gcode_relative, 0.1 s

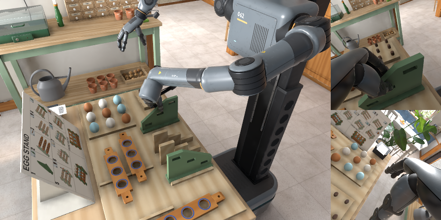R 470 -416 288, 0 0 -100, 100 0 0, 96, tips 17 -13 122, 29 106 123, 6 107 125, -18 107 121. L 482 -106 118, -33 1 -94, 1 100 1, 8, tips 16 -35 123, 25 -59 124, 6 -59 125, -13 -40 63. Base. Camera 840 681 812, -34 -69 -63, -89 45 -2

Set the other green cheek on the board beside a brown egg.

T2 G91 G1 X0.3 Y0.4 Z0.1 A0.0 B0.0 C0.0 S0.0
T2 M100 (ring) 0.0 0.0 -1.7
